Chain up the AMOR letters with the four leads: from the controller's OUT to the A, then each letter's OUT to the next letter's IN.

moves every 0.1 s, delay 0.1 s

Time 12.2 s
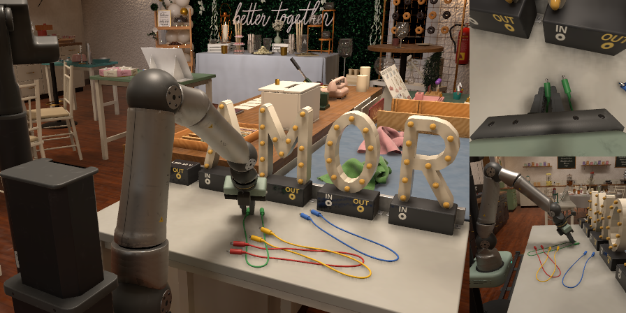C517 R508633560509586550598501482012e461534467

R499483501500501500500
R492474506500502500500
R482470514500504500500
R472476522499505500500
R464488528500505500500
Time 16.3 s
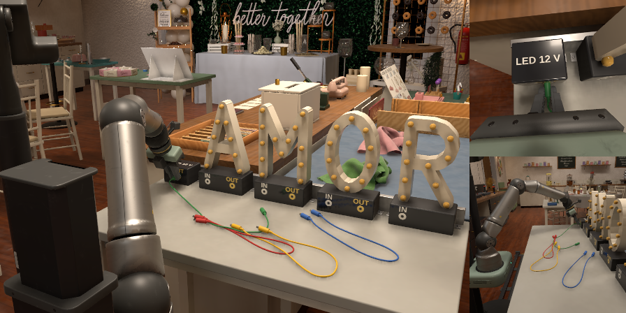C517 R450627618523587543588501452012e437553505

R500499498
hold
hold
hold
hold
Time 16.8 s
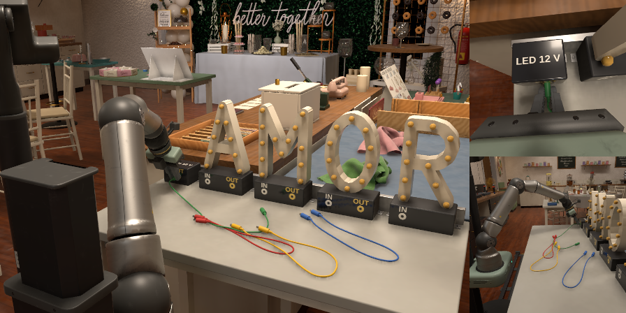C517 R450627618523586545588501452012e437553504

hold
hold
hold
hold
hold
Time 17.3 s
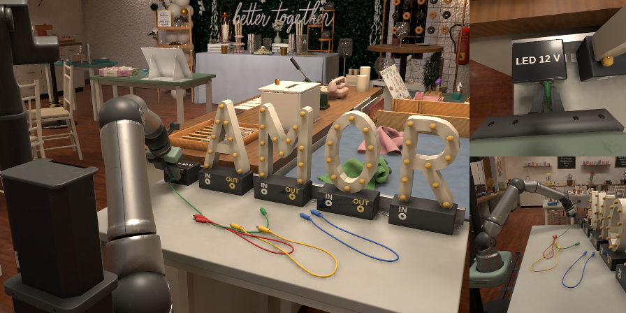C517 R450627618523586545588501452012e437553504

hold
hold
hold
hold
hold
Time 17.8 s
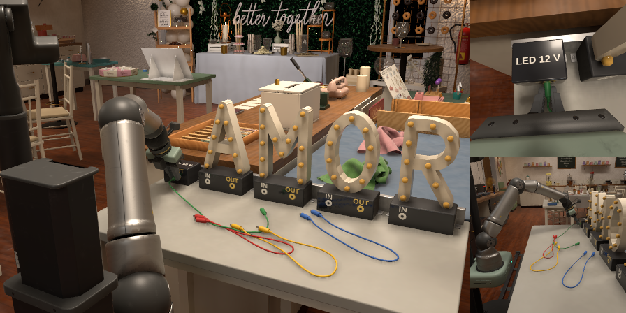C517 R450627618523586545588501452012e437553504

hold
R499499498500501500520
hold
hold
hold
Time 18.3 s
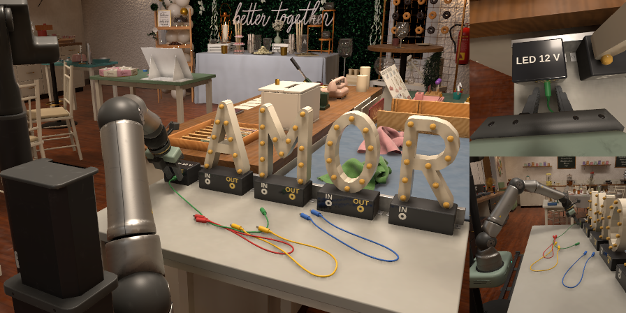C517 R450627617524586545588501452032e436552504

R500495497
R498486493
R502479485500498500500
R511478476500495500500
R523483471500494500500
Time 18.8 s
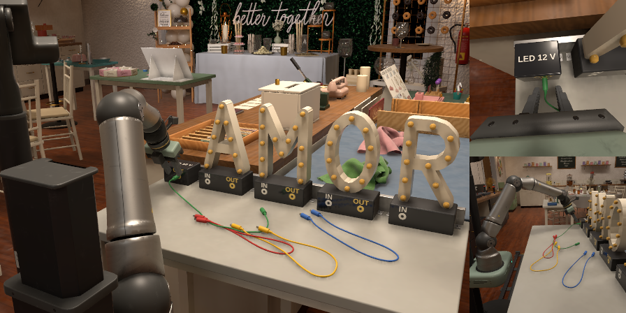C517 R452619611522586546589501455032e439546496

R532494470500493500500
R539501470499492500500
R541502469500493500500
R540502470500493500500
R541501470500493500500
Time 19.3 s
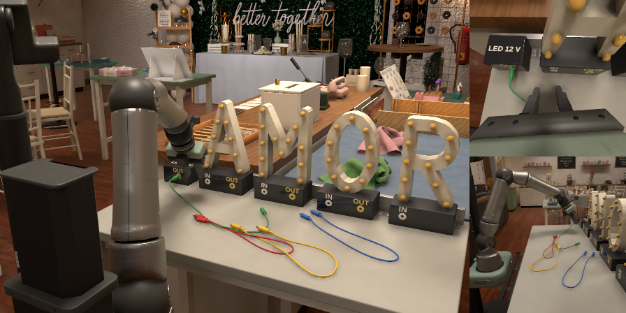C517 R472618594516586548595501468032e451538481

R541502470500493500500
R541502469500493500500
R541502470499492500500
R540503470499492500500
R540504470500493500500
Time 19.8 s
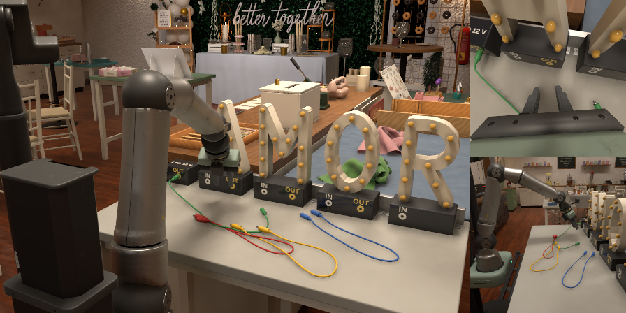C517 R495620577509586550598501482032e459534470

R541506470500493500500
R540507471500493500500
R537509473500493499500
R530510477500494499500
R522509484500496500500
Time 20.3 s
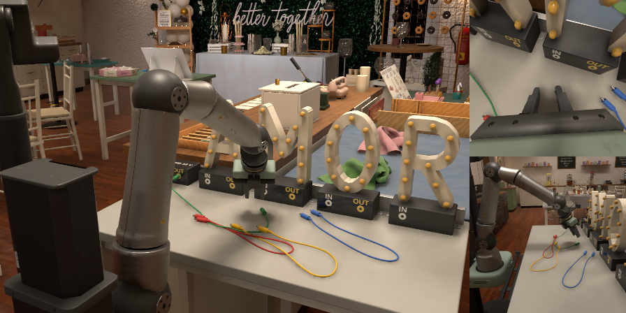C517 R516624561503586551600500494032e465534466

R513506490500497500500
hold
hold
hold
R501500500
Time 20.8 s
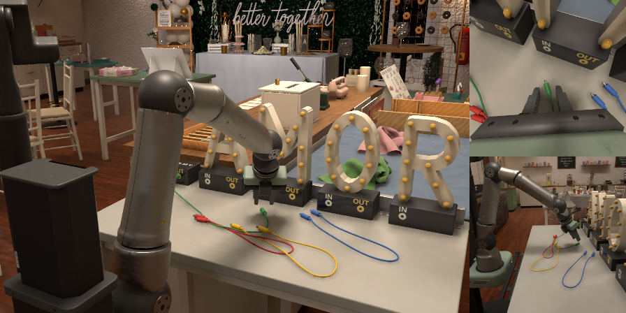C517 R519625559501586551600500497032e466534466

hold
hold
hold
hold
hold
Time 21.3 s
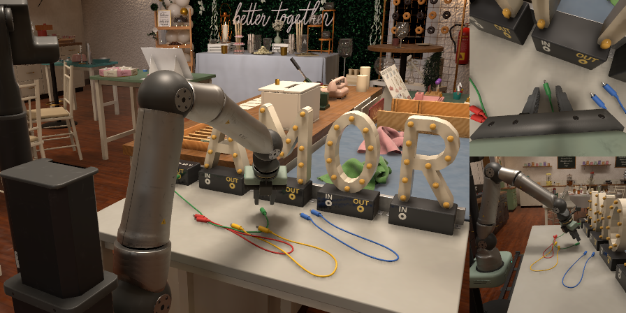C517 R519625559501586551600500497032e467534466

hold
hold
hold
hold
hold
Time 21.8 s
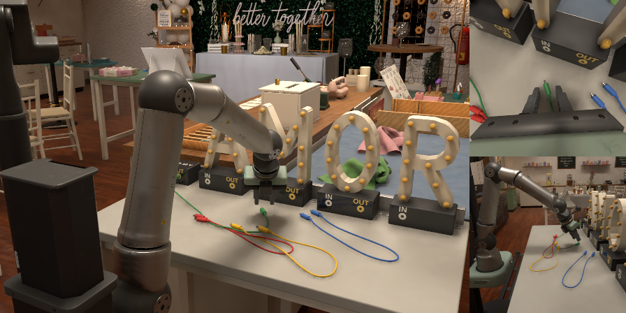C517 R519625559501586551600500497032e466534466

hold
hold
hold
hold
hold
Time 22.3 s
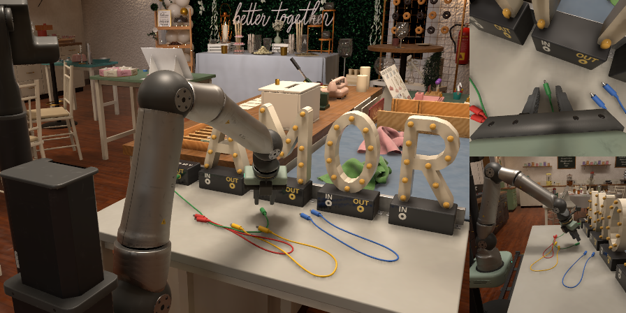C517 R519625559501586551600500497032e466534466

hold
hold
hold
hold
hold
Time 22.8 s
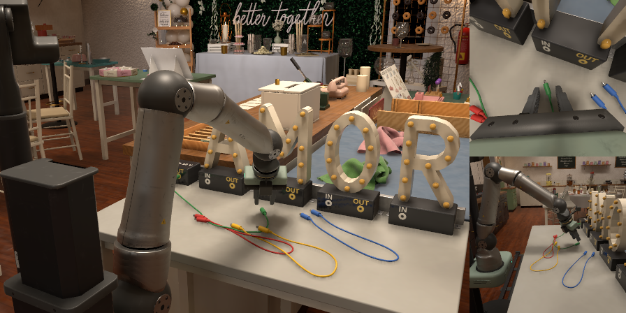C517 R519625559501586551600500497032e466534466

hold
hold
hold
hold
hold
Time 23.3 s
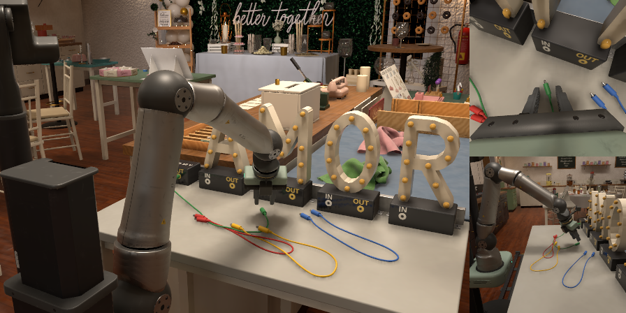C517 R519625559501586551600500497032e466534466

hold
hold
hold
hold
hold
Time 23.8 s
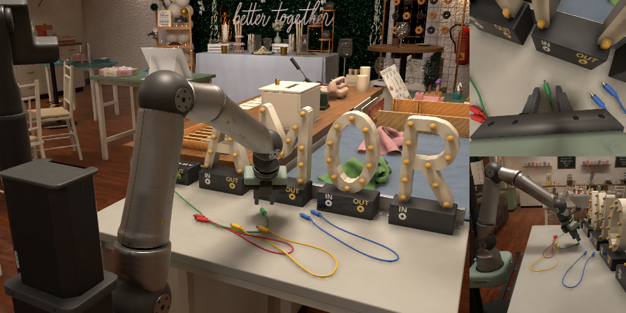C517 R519625559501586551600500497032e466534466

hold
hold
hold
hold
hold
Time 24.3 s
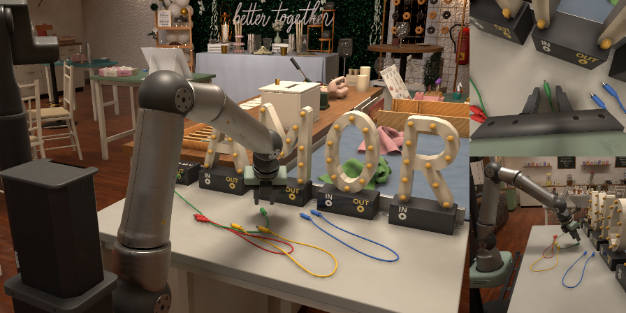C517 R519625559501586551600500497032e466534466

hold
hold
hold
R499510503
R499520505
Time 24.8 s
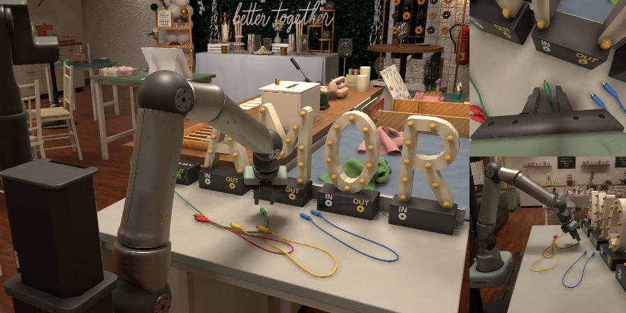C517 R519627559502586551600500497032e467535467

R499520504
R500513501
R500507500
hold
hold
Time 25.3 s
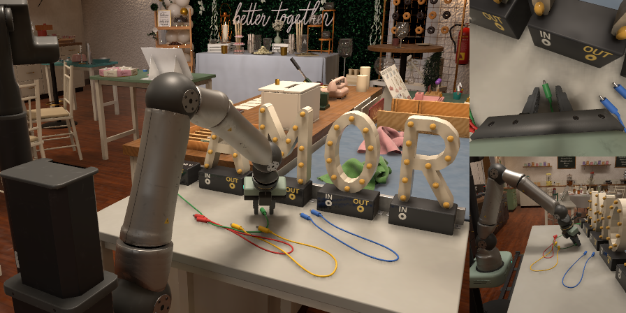C517 R519633560502586551600500497032e469536470

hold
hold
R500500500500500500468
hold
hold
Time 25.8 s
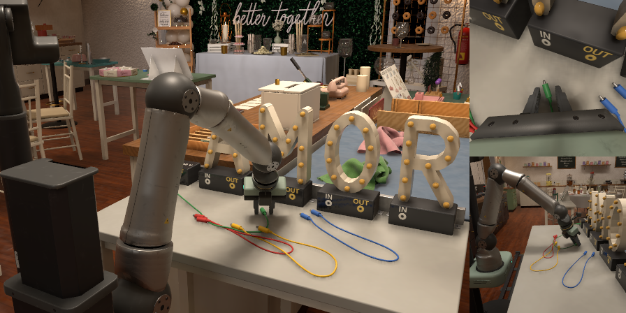C517 R519633560502586551600500497012e469536470

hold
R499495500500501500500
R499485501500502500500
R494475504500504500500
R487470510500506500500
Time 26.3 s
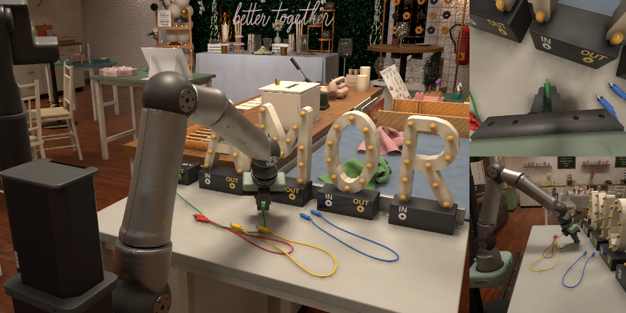C517 R518627561503586551600500493012e466535468

R476474517499508500500
R467486524499509500500
R462495528500510500500
R461499529501510500500
R461499529501509500500
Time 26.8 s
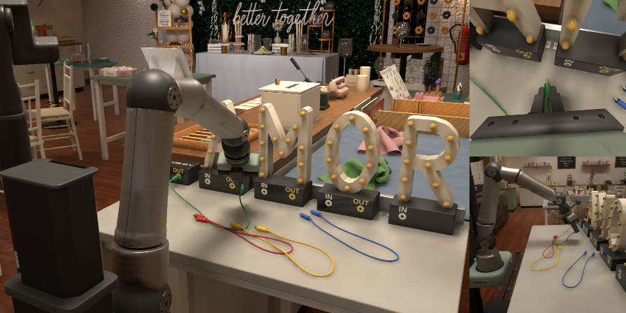C517 R500620574512586550597500476012e460534468

R460500529500509500500
R461501528500510501500
R461503528500510501500e481507522
R463506527500509500500
R466510526501509500500
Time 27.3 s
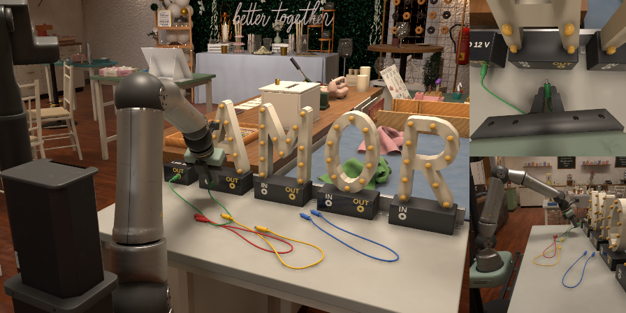C517 R478621590520586546591500460012e451537480

R477513523501508500500
R489515518500505500500
R497512511
R500505504
hold
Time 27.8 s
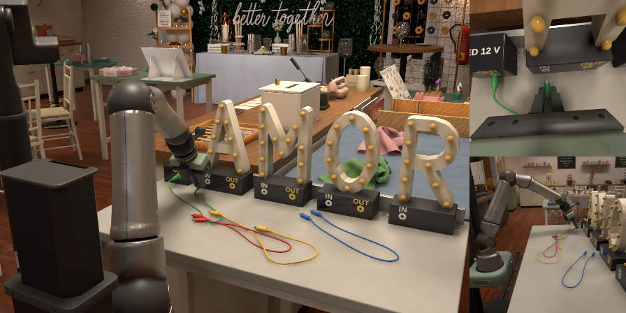C517 R472627598524586545588501452012e446542489

R500500500500501500500
hold
hold
hold
R500500500496500502500
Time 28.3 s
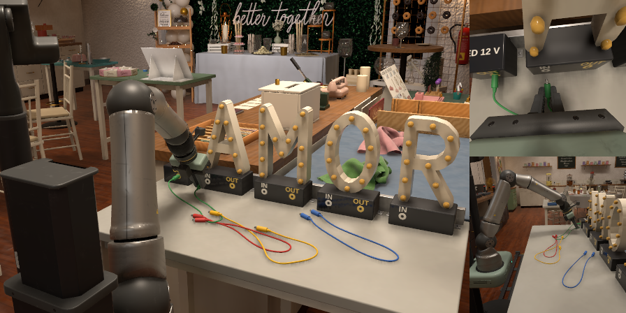C517 R472627598524586545587501452012e446542489

R500500500492500505500
R500500500491500506500
R500500500491499505500
hold
R500500500498500501500
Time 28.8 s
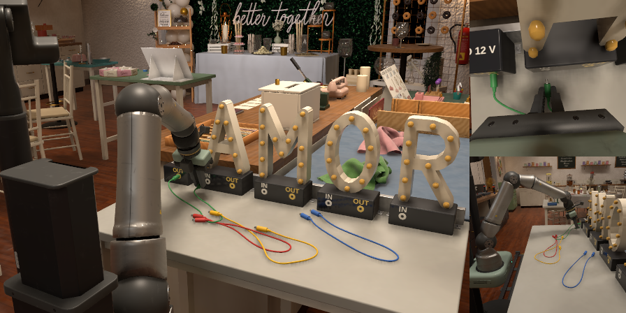C517 R472627598517593532588501452012e449544494

hold
hold
R503501506
R506502511
R506503511
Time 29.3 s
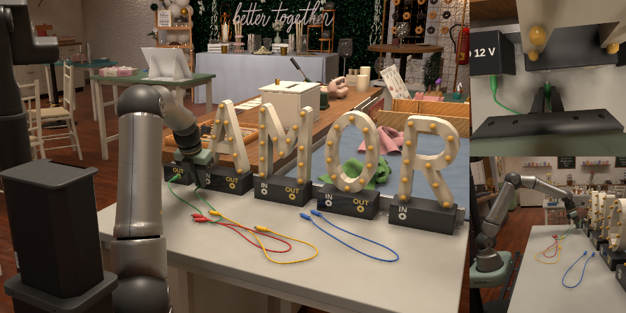C517 R473627600517593531588501452012e450546497

R504501508
R504500507
R504500508
R505499509
R506498509
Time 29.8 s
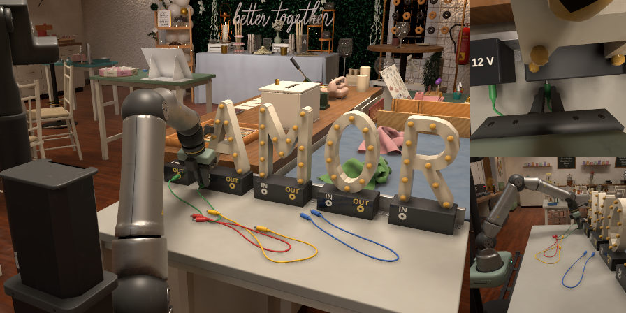C517 R475628603516594530588500452012e451548500

R507498510
R507498511
R507498511
hold
hold
